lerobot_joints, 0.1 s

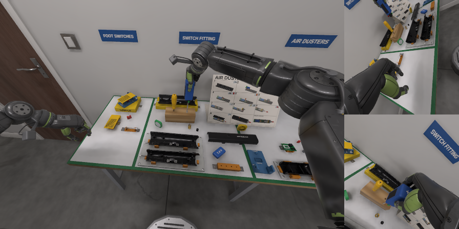R joints 100 14 -98 63 73 -62 52, 668 -35 277, 2 3 -100, 100 9 3, 36, tips 15 22 124, 20 72 126, 4 73 126, -13 64 121, -28 88 110. L joints 34 85 -44 92 116 -57 -57, 421 442 145, 0 1 -100, -63 77 1, 18, tips 15 -24 124, 15 -70 125, 6 -43 74, -10 -40 66, -22 -39 60. Torso joints 459. Base. Camera 106 9 631, 71 5 -71, 7 -100 0
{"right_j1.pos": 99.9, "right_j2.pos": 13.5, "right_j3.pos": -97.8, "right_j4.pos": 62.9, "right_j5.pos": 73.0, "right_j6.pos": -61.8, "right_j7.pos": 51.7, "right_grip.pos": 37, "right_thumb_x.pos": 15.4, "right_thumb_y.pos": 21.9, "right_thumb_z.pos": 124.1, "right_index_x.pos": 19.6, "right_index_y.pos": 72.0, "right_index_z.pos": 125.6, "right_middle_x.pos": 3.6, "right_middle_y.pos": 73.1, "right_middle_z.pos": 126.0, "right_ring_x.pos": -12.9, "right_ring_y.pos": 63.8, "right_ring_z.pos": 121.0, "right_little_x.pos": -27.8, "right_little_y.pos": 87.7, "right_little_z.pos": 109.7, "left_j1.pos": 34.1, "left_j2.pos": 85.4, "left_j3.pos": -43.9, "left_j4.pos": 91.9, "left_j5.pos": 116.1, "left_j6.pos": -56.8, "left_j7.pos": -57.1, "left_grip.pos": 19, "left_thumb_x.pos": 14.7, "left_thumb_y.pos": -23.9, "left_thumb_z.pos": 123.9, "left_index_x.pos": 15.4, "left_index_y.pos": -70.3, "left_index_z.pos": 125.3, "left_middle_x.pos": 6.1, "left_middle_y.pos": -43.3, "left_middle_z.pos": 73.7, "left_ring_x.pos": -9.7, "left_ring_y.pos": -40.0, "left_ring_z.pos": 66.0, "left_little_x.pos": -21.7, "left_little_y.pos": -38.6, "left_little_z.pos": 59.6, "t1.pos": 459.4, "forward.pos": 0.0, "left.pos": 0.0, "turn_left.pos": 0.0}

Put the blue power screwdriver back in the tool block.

{"right_j1.pos": 98.5, "right_j2.pos": 9.5, "right_j3.pos": -96.7, "right_j4.pos": 52.2, "right_j5.pos": 74.6, "right_j6.pos": -60.3, "right_j7.pos": 45.3, "right_grip.pos": 21, "right_thumb_x.pos": 18.5, "right_thumb_y.pos": 64.8, "right_thumb_z.pos": 105.1, "right_index_x.pos": 20.0, "right_index_y.pos": 45.1, "right_index_z.pos": 116.7, "right_middle_x.pos": 3.8, "right_middle_y.pos": 58.2, "right_middle_z.pos": 120.9, "right_ring_x.pos": -11.8, "right_ring_y.pos": 59.1, "right_ring_z.pos": 119.3, "right_little_x.pos": -27.7, "right_little_y.pos": 88.7, "right_little_z.pos": 109.7, "left_j1.pos": 34.2, "left_j2.pos": 85.6, "left_j3.pos": -43.8, "left_j4.pos": 92.1, "left_j5.pos": 116.2, "left_j6.pos": -56.8, "left_j7.pos": -57.0, "left_grip.pos": 19, "left_thumb_x.pos": 14.8, "left_thumb_y.pos": -23.4, "left_thumb_z.pos": 124.0, "left_index_x.pos": 15.4, "left_index_y.pos": -70.3, "left_index_z.pos": 125.3, "left_middle_x.pos": 6.0, "left_middle_y.pos": -43.4, "left_middle_z.pos": 73.9, "left_ring_x.pos": -9.8, "left_ring_y.pos": -39.9, "left_ring_z.pos": 65.9, "left_little_x.pos": -21.6, "left_little_y.pos": -38.6, "left_little_z.pos": 59.7, "t1.pos": 458.8, "forward.pos": 0.0, "left.pos": 0.1, "turn_left.pos": 0.0}
